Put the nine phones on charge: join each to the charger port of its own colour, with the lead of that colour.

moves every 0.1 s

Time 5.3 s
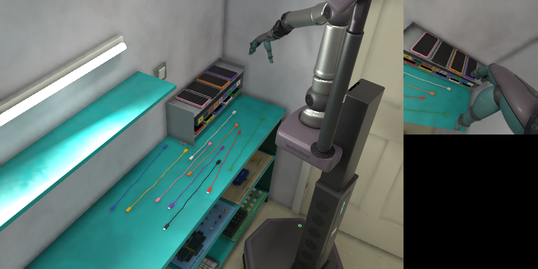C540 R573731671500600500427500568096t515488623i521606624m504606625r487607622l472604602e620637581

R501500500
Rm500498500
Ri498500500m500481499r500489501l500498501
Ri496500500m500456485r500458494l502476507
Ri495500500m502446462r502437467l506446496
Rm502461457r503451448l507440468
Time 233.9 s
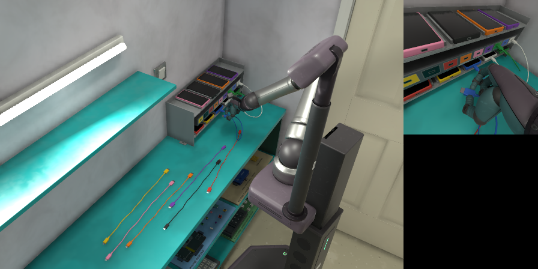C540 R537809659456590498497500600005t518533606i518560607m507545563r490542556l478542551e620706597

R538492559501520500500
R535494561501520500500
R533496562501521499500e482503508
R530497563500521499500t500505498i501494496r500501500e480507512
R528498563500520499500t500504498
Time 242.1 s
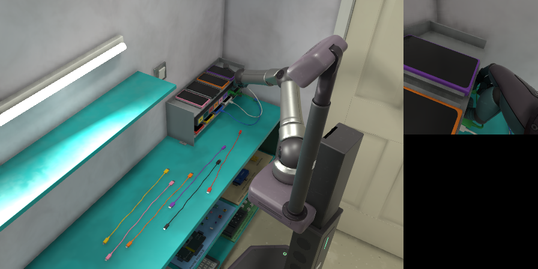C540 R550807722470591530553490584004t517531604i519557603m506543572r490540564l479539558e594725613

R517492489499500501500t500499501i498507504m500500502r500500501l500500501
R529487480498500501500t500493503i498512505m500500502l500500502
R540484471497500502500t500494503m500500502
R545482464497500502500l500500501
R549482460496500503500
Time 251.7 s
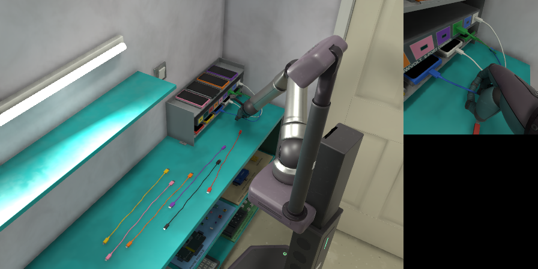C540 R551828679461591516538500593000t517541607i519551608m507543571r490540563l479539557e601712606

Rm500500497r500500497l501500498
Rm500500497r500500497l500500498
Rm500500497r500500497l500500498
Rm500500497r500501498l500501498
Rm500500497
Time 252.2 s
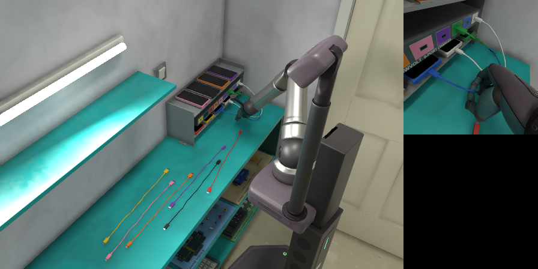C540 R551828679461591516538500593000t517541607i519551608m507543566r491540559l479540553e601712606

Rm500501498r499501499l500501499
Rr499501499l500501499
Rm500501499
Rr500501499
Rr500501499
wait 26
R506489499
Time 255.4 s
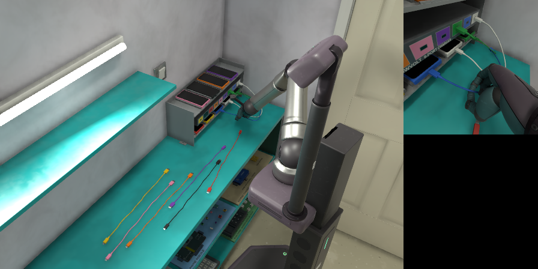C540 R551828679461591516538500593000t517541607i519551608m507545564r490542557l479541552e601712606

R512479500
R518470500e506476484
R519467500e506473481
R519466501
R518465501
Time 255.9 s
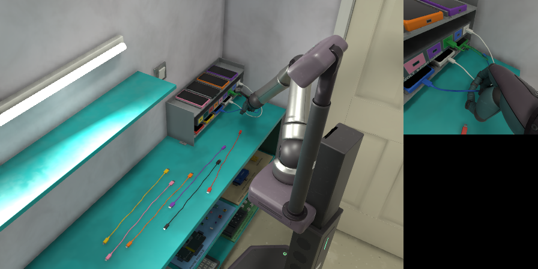C540 R558817680461591516538500593000t517541607i519551608m507545564r490542557l479541552e602703601

R517465502
R516464502499500499500
R515464502
R513464503499500498500
R512464503
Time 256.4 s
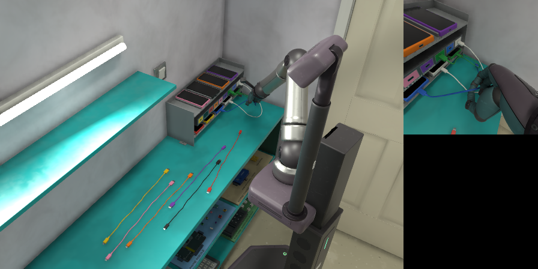C540 R564803681462591515538501593000t517541607i519551608m507545564r490542557l479541552e595692591

R511464504500500498500
R511462504
R511461504500500498500
R513460504
R514462504499500498500
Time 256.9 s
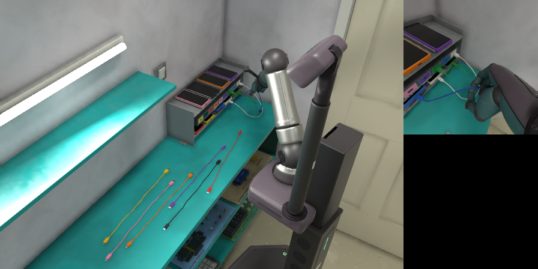C540 R568789682464592514537500593000t517541607i519551608m507545564r490542557l479541552e571687581

R511471503
R507482501
R504493500500501499500
hold
hold
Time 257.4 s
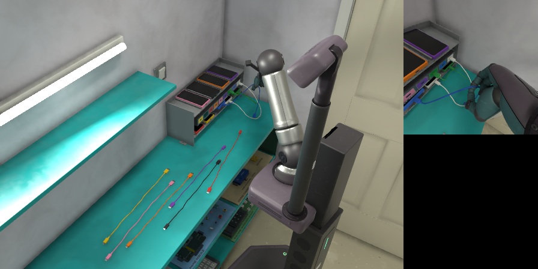C540 R570783683465593514538500593000t517541607i519551608m507545564r490542557l479541552e566686578

R501499499
hold
hold
hold
hold
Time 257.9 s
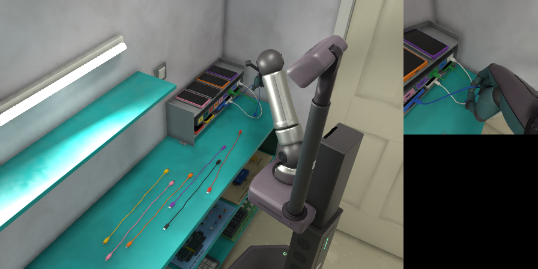C540 R570783683465593514538500592000t517541607i519551608m507545564r490542557l479541552e566686578

R501499499
hold
hold
hold
hold
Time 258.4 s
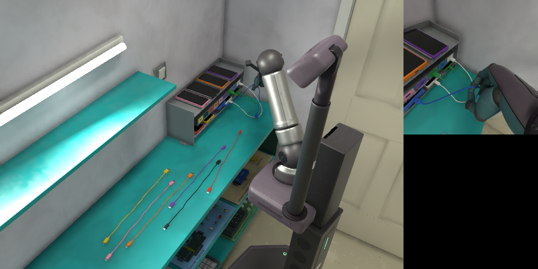C540 R570783683465593514538500592000t517541607i519551608m507545564r490542557l479541552e566686578

hold
hold
hold
hold
hold
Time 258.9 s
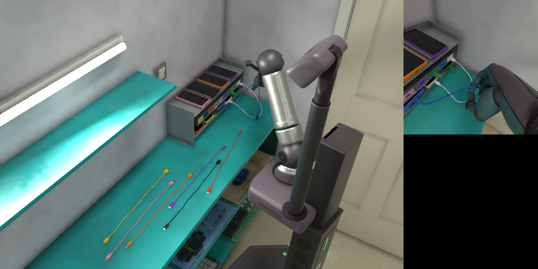C540 R570783683465593514538500592000t517541607i519551608m507545564r490542557l479541552e566686578

hold
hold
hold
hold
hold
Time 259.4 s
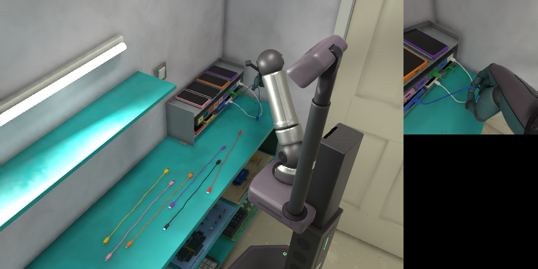C540 R570783683465593514538500592000t517541607i519551608m507545564r490542557l479541552e566686578

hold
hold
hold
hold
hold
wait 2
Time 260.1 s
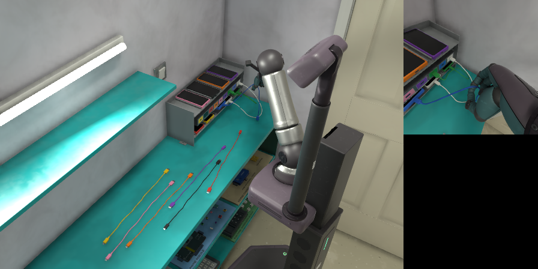C540 R570783683465593514538500592000t517541607i519551608m507545564r490542557l479541552e566686578

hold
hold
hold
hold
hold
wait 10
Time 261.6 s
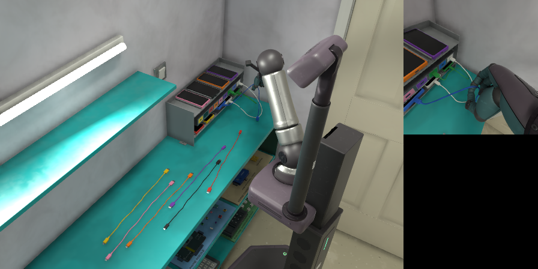C540 R570783683465593514538500592000t517541607i519551608m507545564r490542557l479541552e566686578

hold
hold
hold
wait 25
R498501497
R494502494
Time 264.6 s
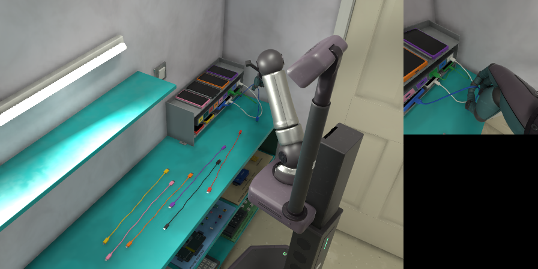C540 R570783683465593514538500592000t517541607i519551608m507545564r490542557l479541552e566686578

R491504492
R490504491
R490505491
R491505492
R491504492
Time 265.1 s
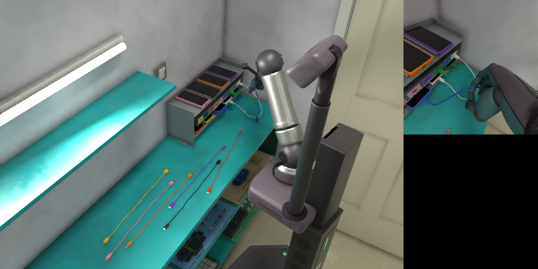C540 R565786680465593514538500592000t517541607i519551608m507545564r490542557l479541552e565685577

R491504491
R490504490
R490504490
R490503491
R491503491
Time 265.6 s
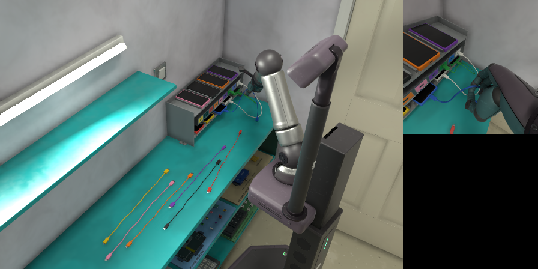C540 R561787677465593514538500592000t517541607i519551608m507545564r490542557l479541552e564685575

R491503491
R491504491
R493503493
hold
hold
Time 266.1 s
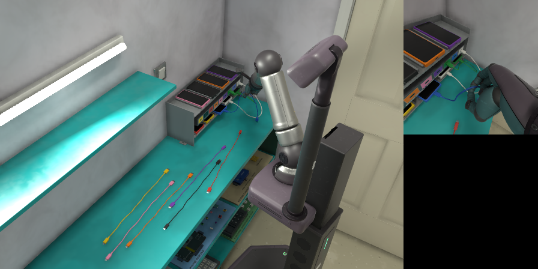C540 R558789674465593514538500592000t517541607i519551608m507545564r490542557l479541552e563684574

hold
hold
R501499499
hold
hold
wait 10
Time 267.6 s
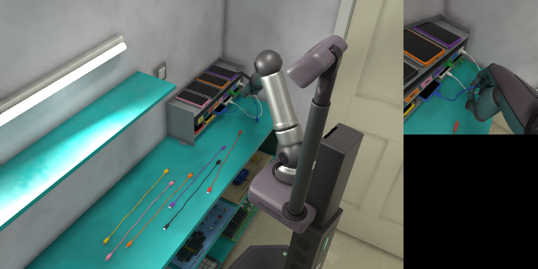C540 R558789674465593514538500592000t517541607i519551608m507545564r490542557l479541552e563684574

hold
hold
hold
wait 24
R498506489500499500500t502507496
R496512479500498500500t502510495i502491494
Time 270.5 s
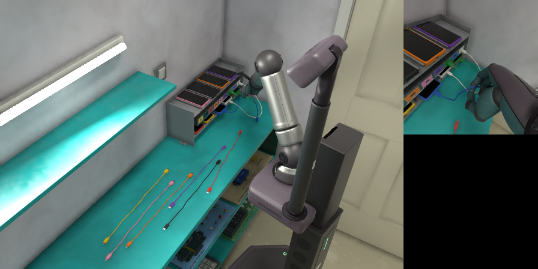C540 R558790673465593514538500593000t517541607i519551608m507545564r490542557l479541552e564684574

R494517471m500500499r500501499l500501499
R494517468500498500500t502510494
R494518468500498500500e558495510
R494519468500497500500m500500499e552499511
R494520469r500500499
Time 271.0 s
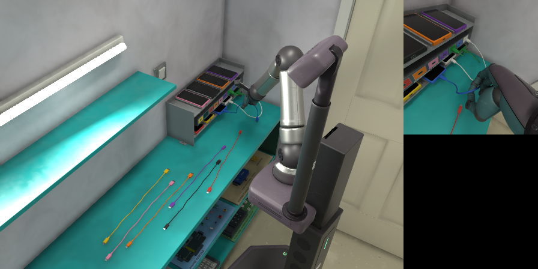C540 R556797661465593513535500594000t517542607i519551608m507545563r490543556l478542551e583681576

R494521470500497501500
R495524471500497501500
R498525472500497501500
R499527474500497500500
R500528475500497500500
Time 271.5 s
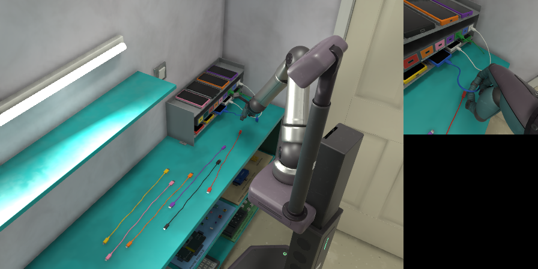C540 R554807650465593512532500595000t517542607i519551608m507545563r490543556l478542551e593684581

R501529476
R501530478500498501500
R502530480500498501500
R502531483500497501500
R503531485
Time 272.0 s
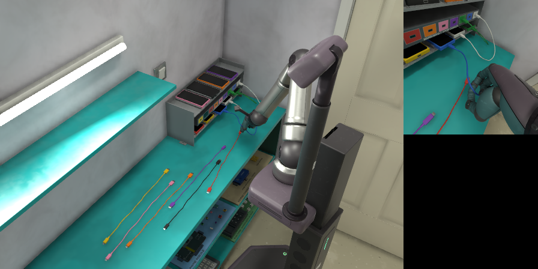C540 R554819642464593511528500596000t517542607i519551608m507545563r490543556l478542551e599692590

R503532487500497500500e513530527
R503532489e512531526
R503532492500498500500
R502530495500498500500
R502528497
